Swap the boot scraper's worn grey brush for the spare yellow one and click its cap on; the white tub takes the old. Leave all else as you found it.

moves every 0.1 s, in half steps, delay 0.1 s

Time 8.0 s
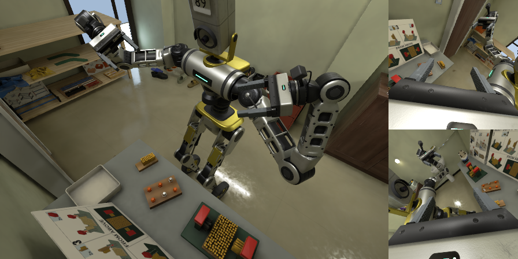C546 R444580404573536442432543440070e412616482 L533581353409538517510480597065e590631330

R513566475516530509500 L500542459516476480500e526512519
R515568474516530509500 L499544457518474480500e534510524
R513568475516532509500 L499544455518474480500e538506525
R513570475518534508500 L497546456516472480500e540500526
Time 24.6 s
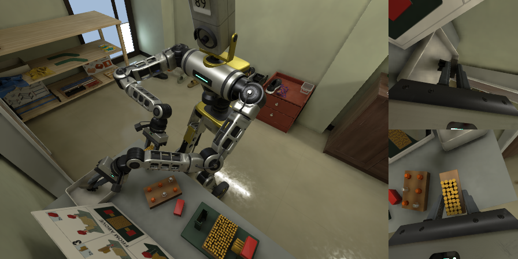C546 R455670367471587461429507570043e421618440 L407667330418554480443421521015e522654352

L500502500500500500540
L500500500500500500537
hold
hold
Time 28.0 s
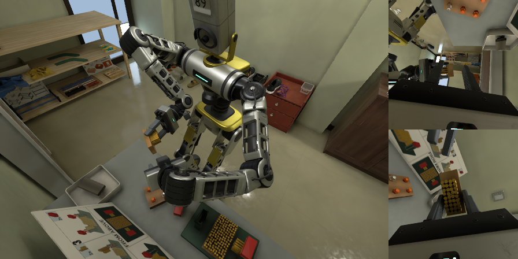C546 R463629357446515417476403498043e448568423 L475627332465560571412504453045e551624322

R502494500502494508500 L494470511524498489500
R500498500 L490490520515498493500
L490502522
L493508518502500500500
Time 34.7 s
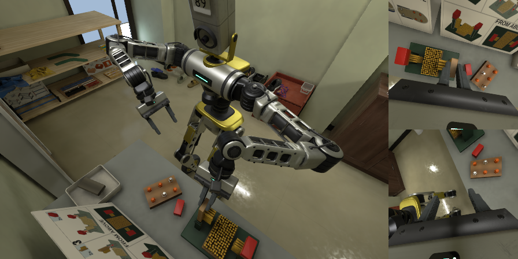C546 R478630373548584473425523438070e417587451 L512640302475589461417500555015e596606328

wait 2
L500502500
L500506500
L500510502
L500512502
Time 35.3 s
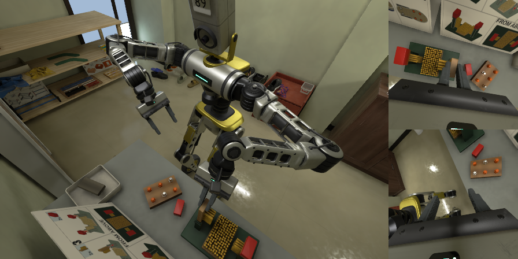C546 R478630373548584473425523438070e417587451 L512641302475589462417500555015e597607329

L500508500
hold
hold
L500502500
L500508500
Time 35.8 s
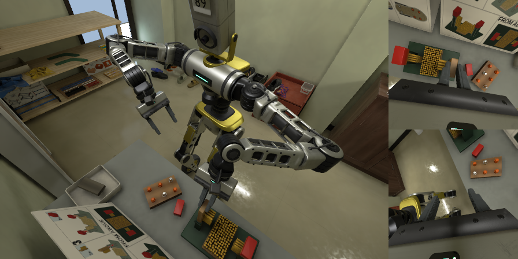C546 R478630373548584473425523438070e417587451 L512643302475589461417500555015e597607329

L500516500
L500528502
L500540502
L500550500
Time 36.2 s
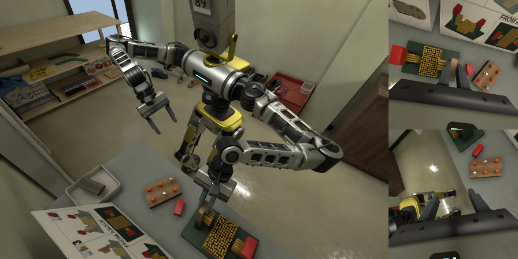C546 R478630373548584473425523438070e417587451 L512648302475589461417500555015e598608329

L500552500
L500550500
L500544500
L500534500
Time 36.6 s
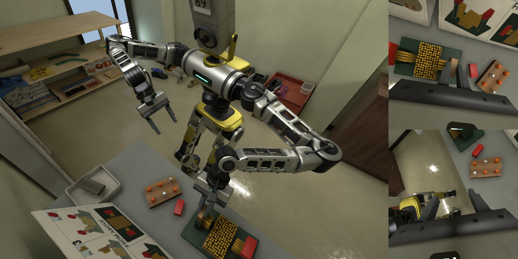C546 R478630373548584473425523438070e417587451 L512659302475589461417500555015e598609329

L500522500
L500514500
L500508500
hold
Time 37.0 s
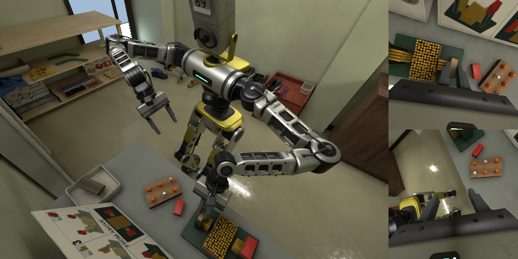C546 R478630373548584473425523438070e417587451 L512663302475589461417500555015e598610329

hold
L500500500
hold
hold
hold
L500500500500500500535
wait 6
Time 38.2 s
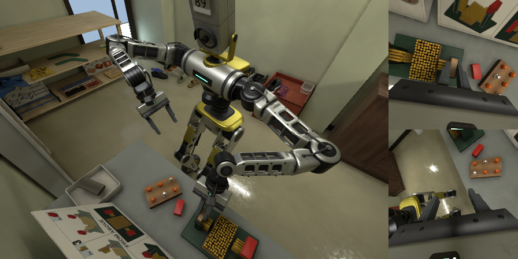C546 R478630373548584473425523438070e417587451 L512663302475589461417500555030e598610329

hold
L500496500
L500488500
L496474503
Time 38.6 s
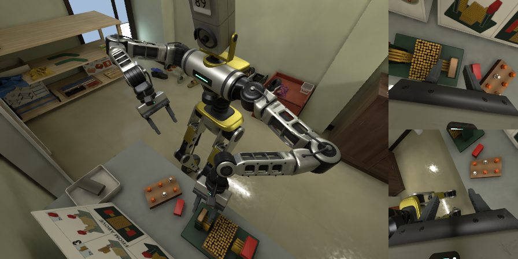C546 R478630373548584473425523438070e417587451 L512662302475589461417500555050e598610329

L485456507500496500500
L469452519500490500500
L449462531500484500500
L439484539500478500500
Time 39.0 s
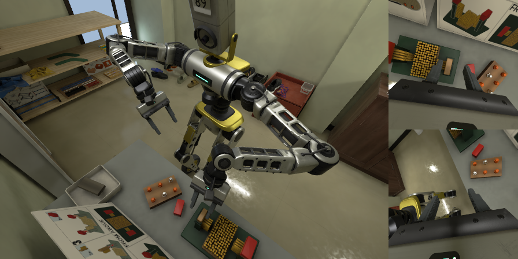C546 R478630373548584473425523438070e417587451 L507654305476589460414500551050e590611325

L439516539500476500500
L448546533500476500500
L461572527500476500500
L472582520500476500500
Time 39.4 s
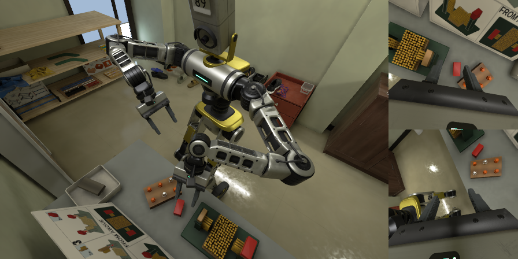C546 R478630373548584473425523438070e417587451 L495659312484589457406500535050e573619321

L480578514500482500500e464530501
L488562509500490500500e478520503
L495540503e491516504
L498522502
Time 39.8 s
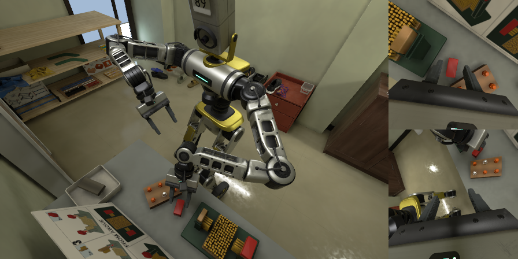C546 R478630373548584473425523438070e417587451 L491674315489589455403500524050e567625322

hold
L500502500
hold
L500500500500498500500
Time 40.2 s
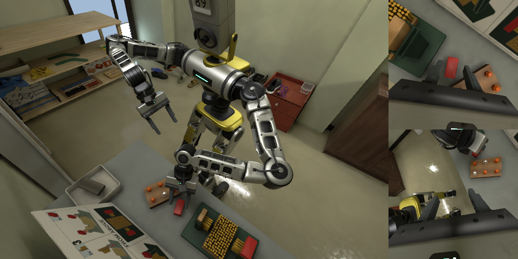C546 R478630373548584473425523438070e417587451 L491676315489589455403500524050e567625322

hold
hold
L500508500
L500518500
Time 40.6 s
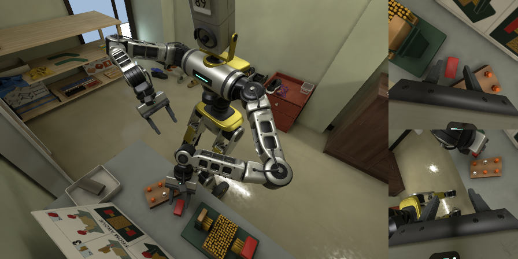C546 R478630373548584473425523438070e417587451 L491677315489589455403500523050e567626322

L500532500
L500542502
L500540502
L500530500
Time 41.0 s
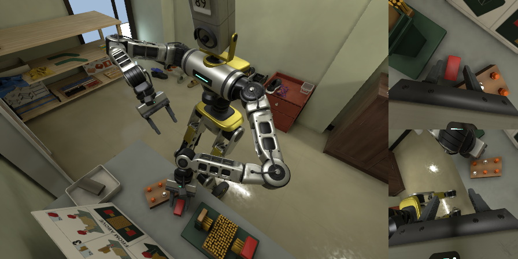C546 R478630373548584473425523438070e417587451 L491683315489589455403500523050e567628323

L502520500
L502512500
hold
hold
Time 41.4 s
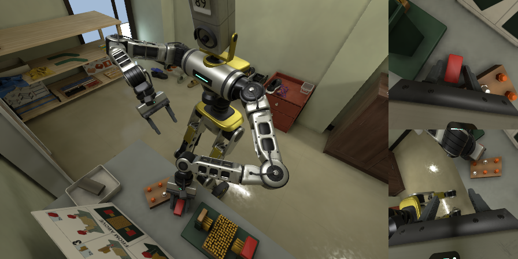C546 R478630373548584473425523438070e417587451 L491687315489589455403500523050e567630323

L500500500500500500460
L500500500498500500460
L500500500500500500462
hold
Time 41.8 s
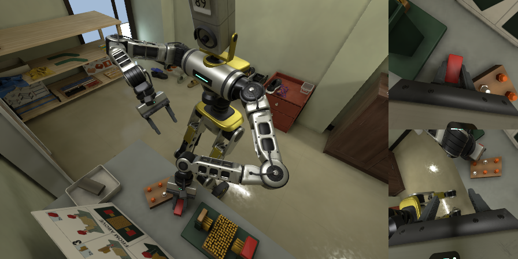C546 R478630373548584473425523438070e417587451 L491687315489589455403500523029e567630324

hold
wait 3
L500486500
L502470498500502500500
L507444494500506498500
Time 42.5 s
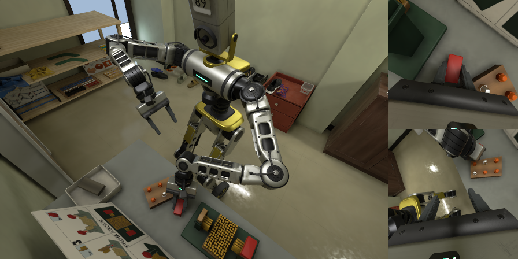C546 R478630373548584473425523438070e417587451 L491685315489589455403500523029e568628323

L512424491499512496500
L521408485501518494500
L528404480500522492500
L536408474500524492500
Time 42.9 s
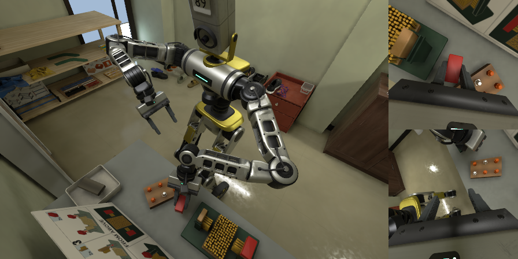C546 R478630373548584473425523438070e417587451 L495668312487589456406503534029e574620322

L541420471500524492500
L552446465500524492500
L557474460500522492500
L550502465501516496500
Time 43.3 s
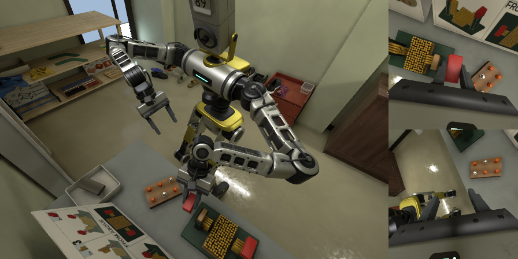C546 R478630373548584473425523438070e417587451 L505654306485590459414509550029e586612324

L534524477501510496500
L516534489
L505534495
L500526498
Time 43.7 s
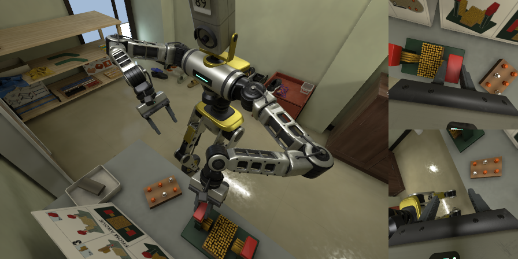C546 R478630373548584473425523438070e417587451 L511658301485591460418511556029e592612326

L500514500
L500506500
hold
hold
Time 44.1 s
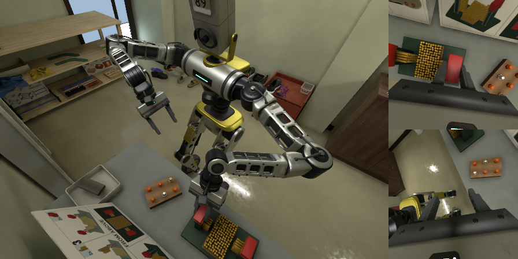C546 R478630373548584473425523438070e417587451 L511661301485591460417511555029e592612326

hold
L500502502
L500506502
L500508500
L502508500
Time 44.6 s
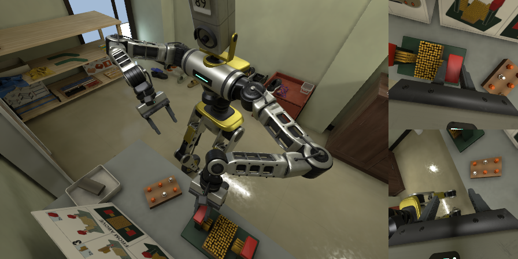C546 R478630373548584473425523438070e417587451 L511662301485591460417511555029e592613326

L504504501
L507502503
L506502501501500504500
L506504501502500512500
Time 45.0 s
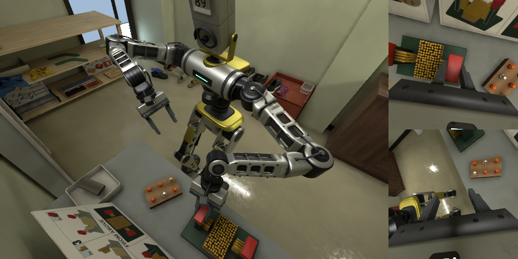C546 R478630373548584473425523438070e417587451 L512663301483590460417509556029e593612327

L504506501503500514500
L502508500502500512500
L502510500502500508500
L500512500
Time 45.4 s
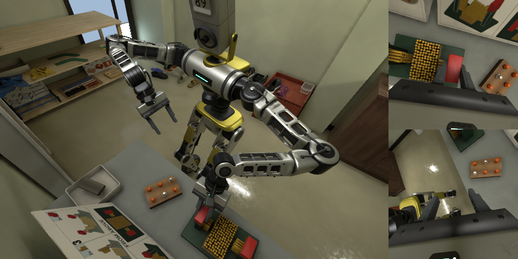C546 R478630373548584473425523438070e417587451 L512664301475589462417500556029e598611329

L500512500
L500516500
L500520500502500500500
L500520500
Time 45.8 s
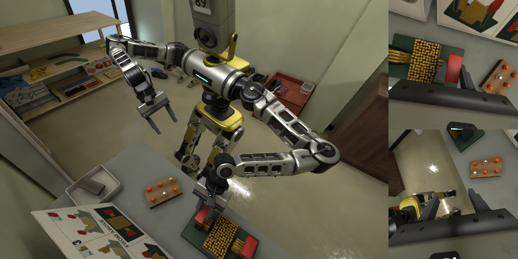C546 R478630374548584473425522438070e417587451 L512665301474589461417500556029e598611329

L500502498
L500502500
hold
hold
